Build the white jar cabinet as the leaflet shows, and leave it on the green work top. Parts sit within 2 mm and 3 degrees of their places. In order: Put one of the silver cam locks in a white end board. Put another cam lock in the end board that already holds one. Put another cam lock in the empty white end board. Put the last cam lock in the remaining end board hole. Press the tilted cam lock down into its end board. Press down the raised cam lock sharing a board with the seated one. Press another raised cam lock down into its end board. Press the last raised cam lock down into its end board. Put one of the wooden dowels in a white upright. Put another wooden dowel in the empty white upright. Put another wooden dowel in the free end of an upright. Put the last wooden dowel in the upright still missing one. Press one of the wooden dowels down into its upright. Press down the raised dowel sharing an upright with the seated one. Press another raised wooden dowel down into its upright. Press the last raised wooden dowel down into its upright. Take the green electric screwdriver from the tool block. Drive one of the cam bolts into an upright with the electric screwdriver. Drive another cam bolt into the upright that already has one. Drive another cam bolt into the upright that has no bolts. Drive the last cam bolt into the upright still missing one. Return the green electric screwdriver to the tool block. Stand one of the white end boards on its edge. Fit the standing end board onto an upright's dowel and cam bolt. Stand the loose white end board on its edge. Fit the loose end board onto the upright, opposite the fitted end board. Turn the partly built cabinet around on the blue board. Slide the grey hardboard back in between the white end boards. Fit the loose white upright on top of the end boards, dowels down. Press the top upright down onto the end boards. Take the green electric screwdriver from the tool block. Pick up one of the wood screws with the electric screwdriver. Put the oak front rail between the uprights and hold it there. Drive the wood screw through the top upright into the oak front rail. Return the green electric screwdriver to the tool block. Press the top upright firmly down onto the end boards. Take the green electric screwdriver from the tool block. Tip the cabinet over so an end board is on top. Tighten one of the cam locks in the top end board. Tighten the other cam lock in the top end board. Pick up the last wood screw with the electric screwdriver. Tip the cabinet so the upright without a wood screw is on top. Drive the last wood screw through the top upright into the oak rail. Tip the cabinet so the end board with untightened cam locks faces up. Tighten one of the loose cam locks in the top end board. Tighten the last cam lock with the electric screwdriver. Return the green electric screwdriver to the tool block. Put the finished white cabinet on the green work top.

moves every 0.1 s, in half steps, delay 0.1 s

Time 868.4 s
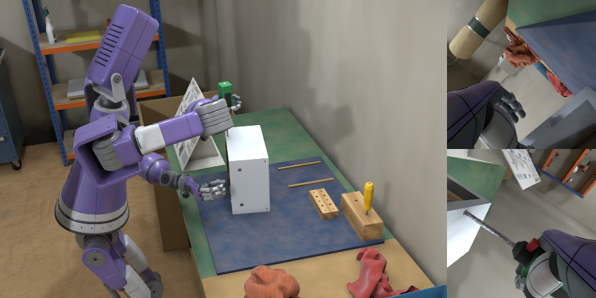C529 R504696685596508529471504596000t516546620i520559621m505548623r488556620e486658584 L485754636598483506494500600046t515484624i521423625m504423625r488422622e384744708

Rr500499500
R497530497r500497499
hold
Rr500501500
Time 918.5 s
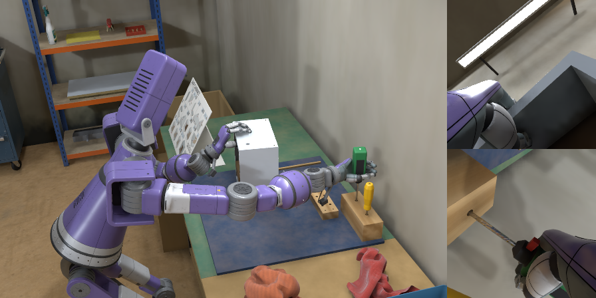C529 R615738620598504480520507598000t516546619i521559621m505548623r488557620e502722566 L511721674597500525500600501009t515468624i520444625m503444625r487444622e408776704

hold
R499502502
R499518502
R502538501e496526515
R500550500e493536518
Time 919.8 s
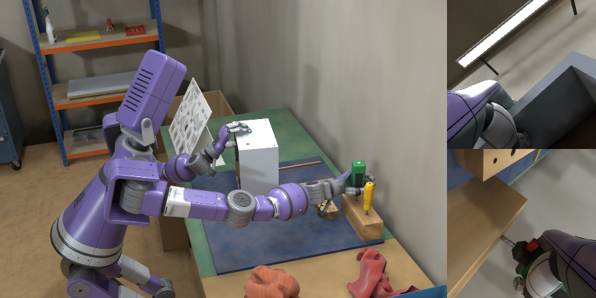C529 R615752621598504480520507598000t516542621i521561622m504550623r488559620e500732571 L511721674597500525500600501009t515468624i520444625m503444625r487444622e408776704

Rt499494500i500507501m500508500r500507500
Rt499487503i500514503m500518501r500508501
Rt499482504i500518504r500508501
Ri500512502
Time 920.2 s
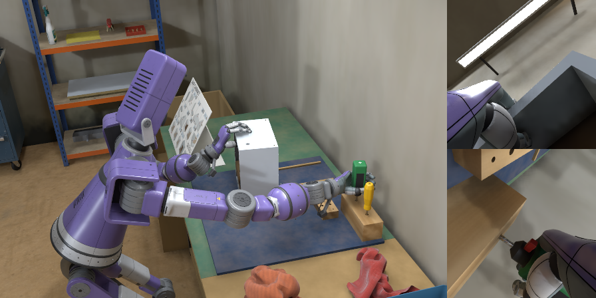C529 R615751621598504480520506598018t516534622i521571624m504562624r488566621e500732571 L511721674597500525500600501009t515468624i521444625m503444625r488444622e408776703

Rt500493502m500505501r500503500
Rt500492501i500506500m499508501r500508500
R500500503t500489500i500511500m499512500r500513500
R502500504t500485500i500514500m500515500r500516500
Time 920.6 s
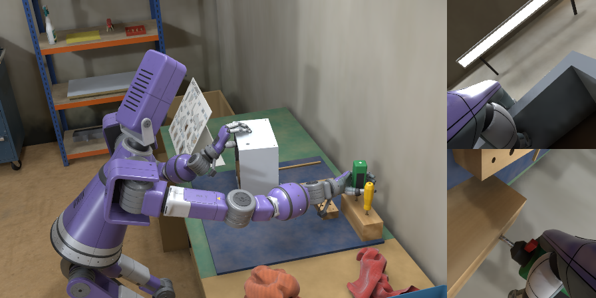C529 R615751621598504480520507598038t515523625i521581625m504571625r488571621e500732571 L511721674597500525500600501009t515468624i521444625m503444625r488444622e408776703

R502500504i500509500m500511500
R500502503i500503500
R499500504i500498500
R500500503i500496500
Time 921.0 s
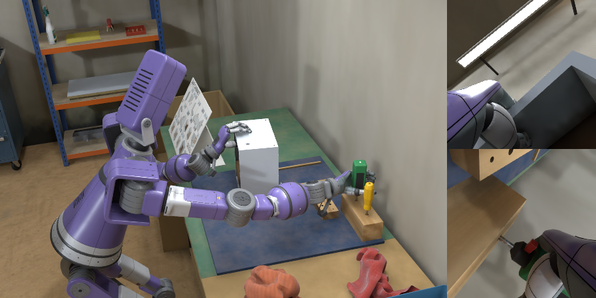C529 R615751621598504480520507598067t515508625i521594625m504586625r488587621e499732573 L511721674597500525500600501009t515468624i521444625m503444625r488444622e408776703

Ri500496500
Ri500496500
R500500500i500496500
hold
hold
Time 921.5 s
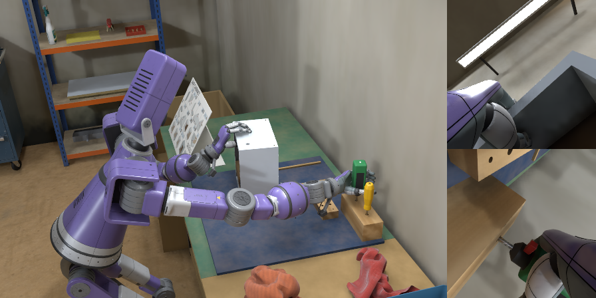C529 R616751622598504480520507598064t515507625i521587625m504586625r488587621e499732573 L511721674597500525500600501009t515468624i521444625m503444625r488444622e408776703

R478492505501500498500
R453494510
R434502510 L498500499
R430500515499500502500
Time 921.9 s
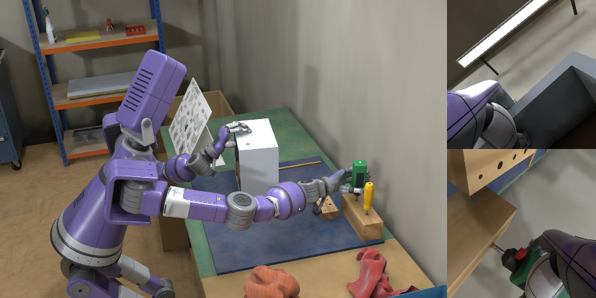C529 R611750623598503480520506598064t515507625i521586625m504586625r488587621e500730566 L511721674597500525500600501009t515468624i521444625m503444625r488444622e408776704

R427496515
R426494511e497490453
R430490491e492484441
R432480466502498501500
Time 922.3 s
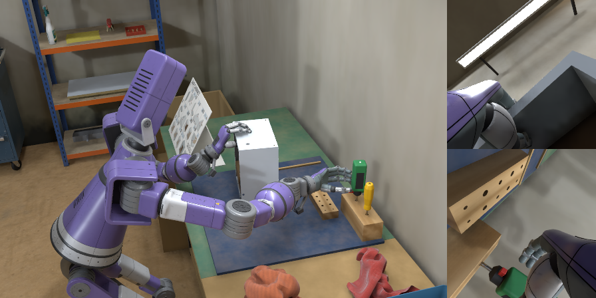C529 R594750625598504480520507598064t515507625i521586625m504586625r488587621e500729554 L511721674597500525500600501009t515468624i521444625m503444625r488444622e408776704

R433476446500496503500
R432472435500494503500
R433470431502494501500
R434468429502496501500
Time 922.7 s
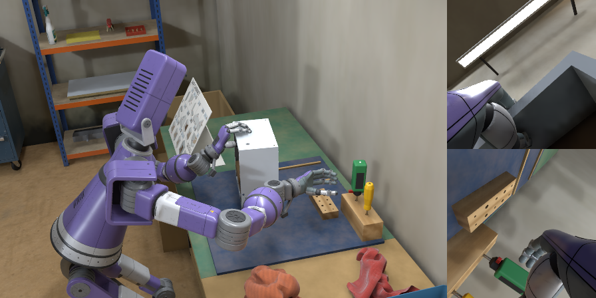C529 R581746616598506482517507598064t515507625i521586625m504586625r488587621e495724536 L511721674597500525500600501009t515468624i521444625m503444625r488444622e408776704

R434470429502496501500e453470416
R434470432502496501500e446470418
R433470428502494501500
R436472433500494503500
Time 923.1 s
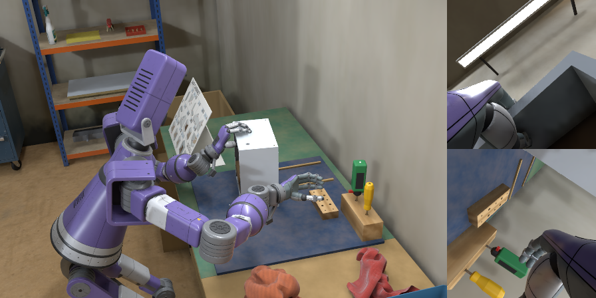C529 R567740601599507485514506599064t515507625i521586625m504586625r488587621e485719518 L511721674597500525500600501009t515468624i521444625m503444625r488444622e408776703

R447474442
R458478457502498501500
R478488476
R494496492
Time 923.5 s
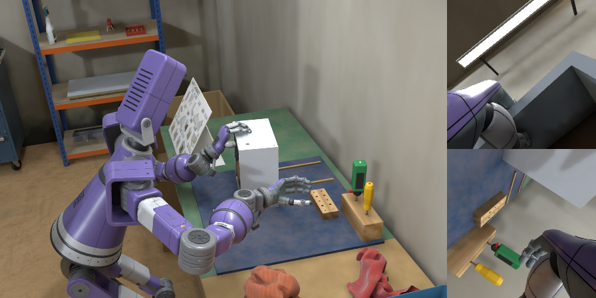C529 R554735588599510488511506599064t515507625i521586625m504586625r488587621e472716505 L511721674597500525500600501009t515468624i521444625m503444625r488444622e408776703

hold
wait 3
R501498498
hold
hold
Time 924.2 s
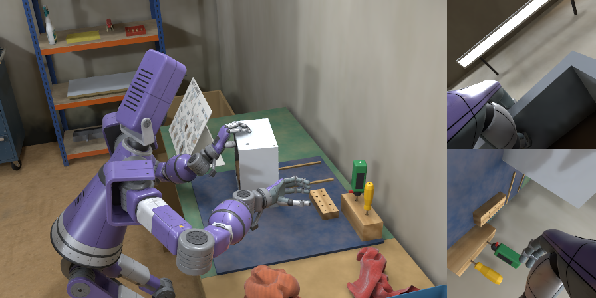C529 R554735588599509489511506599064t515507625i521586625m504586625r488587621e471715504 L511721674597500525500600501009t515468624i521444625m503444625r488444622e408776703

hold
R501502498 L500502500
R500504500e500494500 Le496494499
Re500488503 L500504500e490486497
Re500482503 Le485478496
R500504500e499480504 Le484470494
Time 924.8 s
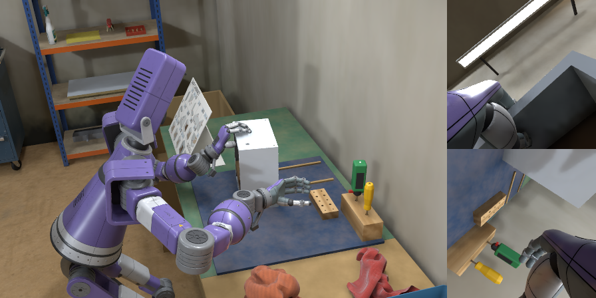C529 R554735588599509489511506599064t515507625i521586625m504586625r488587621e471714504 L511721674597500525500600501009t515468624i521444625m503444625r488444622e407774703

Re499478504 Le481464495
Re499476507 Le481460495
Re499474507 Le484460494
R500502500e499476507 Le487462497
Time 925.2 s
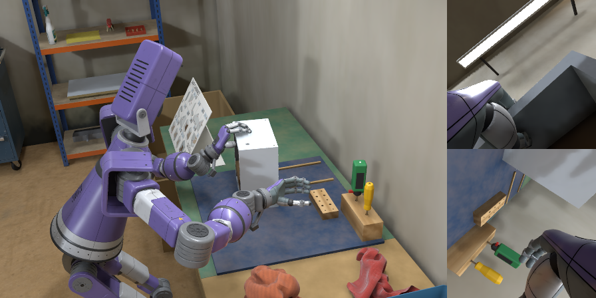C529 R554735588599509489511505599064t515507625i521586625m504586625r488587621e471709505 L511721674597500525500600501009t515468624i521444625m503444625r488444622e404767703

R500500500e498480506 L500502500e490464497
R500500500e498484506 L500500500e493472496
R500498500e499486504 Lt505452471m502516492r501512493e495480496
hold
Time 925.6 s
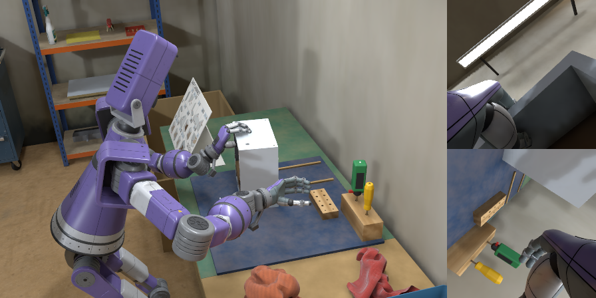C529 R554735588599509489511506599064t515507625i521586625m504586625r488587621e471705507 L511721674597500525500600501009t515468624i521444625m503444625r488444622e401759703

hold
Lm505518491r502511494
hold
hold
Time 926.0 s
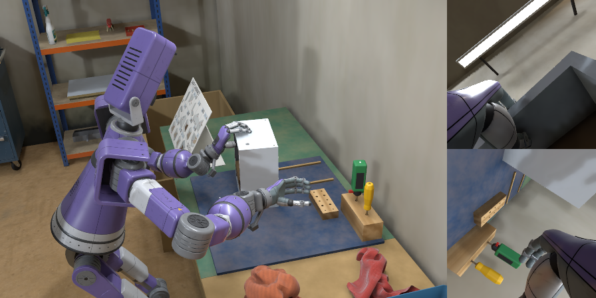C529 R554735588599509489511506599064t515507625i521586625m504586625r488587621e471704507 L511721674597500525500600501009t514468624i521444625m501444625r486444621e401758702

L500486500m502515492r503511495
L500470500m501514493
L500456500m500512494r502510495
L497446500i499524487m498507497
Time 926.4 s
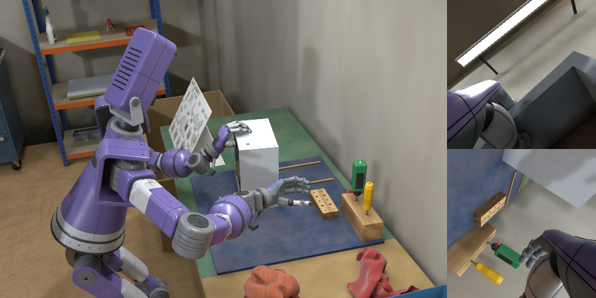C529 R554735588599509489511506599064t515507625i521586625m504586625r488587621e471704507 L511720674597502525498600501009t515470624i521446625m507445625r487446621e401758702

L496450499t509448469i498526485m498513492r501506498
L496450499
L497464500
Lr502509496
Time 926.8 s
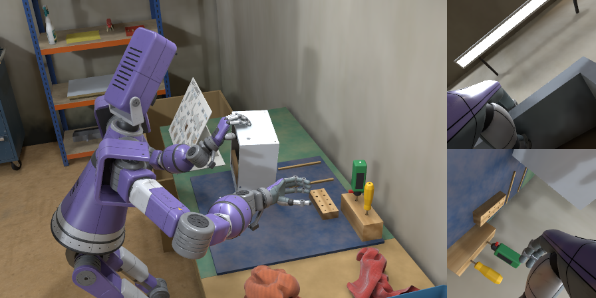C529 R554735588599509489511506599064t515507625i521586625m504586625r488587621e471704507 L511711674597501526499600501009t512471624i521448624m504446625r487443622e404758702

hold
hold
hold
hold
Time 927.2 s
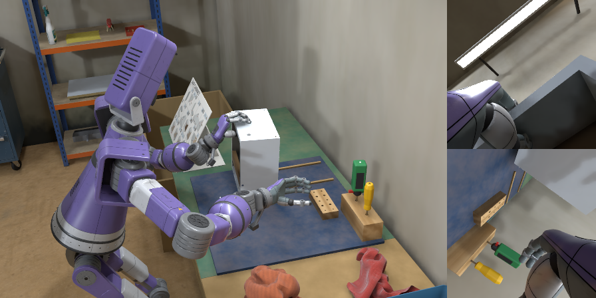C529 R555735588599509489511506599064t515507625i521586625m504586625r488587621e471704507 L511710674597501525499600501009t514471625i521448625m503446624r488445621e404758702

hold
hold
hold
hold
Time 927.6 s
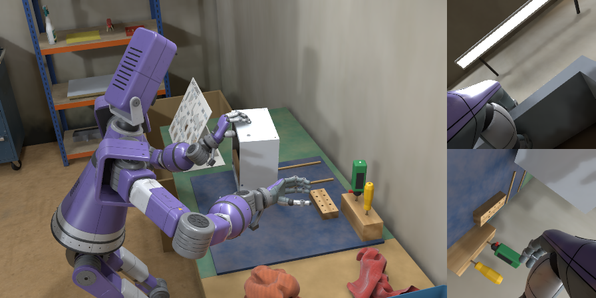C529 R555735588599509489511506599064t515507625i521586625m504586625r488587621e471704507 L511710674597501525499600501009t514471625i521448624m503446624r488445621e404758702

hold
hold
hold
hold
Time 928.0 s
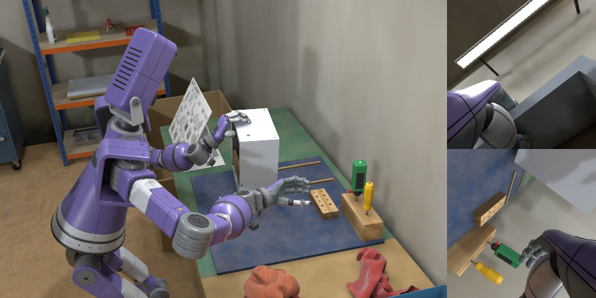C529 R555735588599509489511506599064t515507625i521586625m504586625r488587621e471704507 L511710674597501525499600501009t514472625i521448624m503446624r488445621e404758702

hold
hold
hold
hold
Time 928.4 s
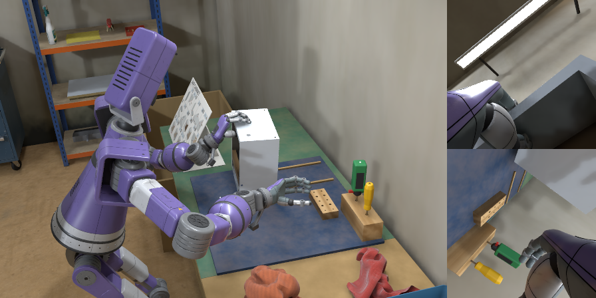C529 R555735588599509489511506599064t515507625i521586625m504586625r488587621e471704507 L511710674597501525499600501009t514471625i521448624m503446624r488445621e404758702

hold
hold
hold
hold
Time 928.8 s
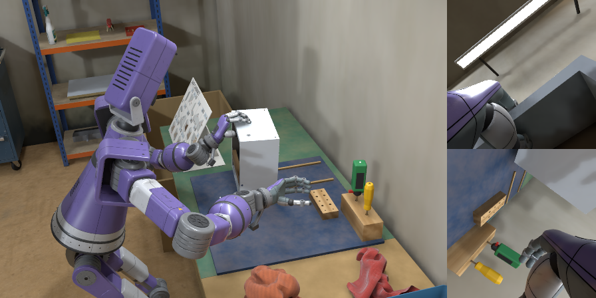C529 R555735588599509489511506599064t515507625i521586625m504586625r488587621e471704507 L511710674597501525499600501009t514471625i521448624m503446624r488445621e404758702

L500492503
L509492521500492497500i498525485m502514492r500507497
L519492542500482497500
L529492558500476497500
